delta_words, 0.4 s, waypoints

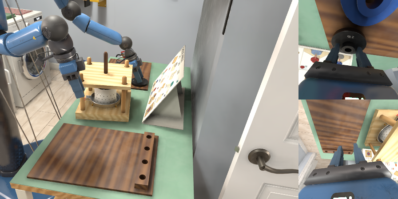R -206 422 723, 25 97 5, -22 0 98, 34. L 1 623 1273, 42 91 -4, 10 0 100, 52. Base. Camera 664, 5 51 86, 100 -9 0

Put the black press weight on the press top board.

R right 0 L down 1 close 52 B500500500
